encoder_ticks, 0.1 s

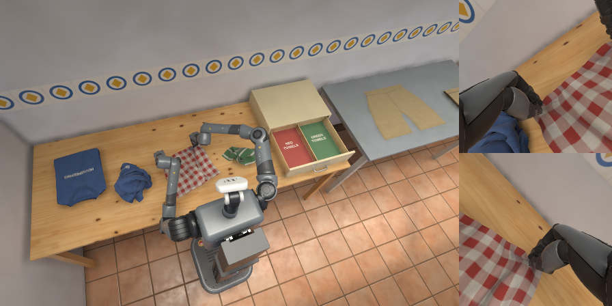R joints 95 42 -103 78 -107 42 -119, 645 -18 913, 1 0 -100, 98 19 1, 0, tips 16 38 124, 24 49 124, 6 50 125, -13 48 121. L joints 16 15 -15 111 2 -87 29, 589 205 914, 2 0 -100, -99 -11 -2, 0, tips 16 -38 124, 24 -50 125, 6 -51 126, -13 -47 121. Torso joints 658. Base. Camera -219 205 2379, 43 -25 -87, -37 -92 8
3128,2520,875,2940,829,2521,690,0,16,38,124,24,49,124,6,50,125,-13,48,121,2230,2217,1879,3310,2067,1054,2373,0,16,-38,124,24,-50,125,6,-51,126,-13,-47,121,658,0,0,2048

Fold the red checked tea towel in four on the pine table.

3127,2520,878,2940,827,2523,690,0,22,74,104,22,27,113,6,40,119,-12,48,121,2230,2216,1880,3308,2067,1055,2372,0,22,-74,104,22,-30,114,6,-37,119,-13,-48,121,684,0,0,2048
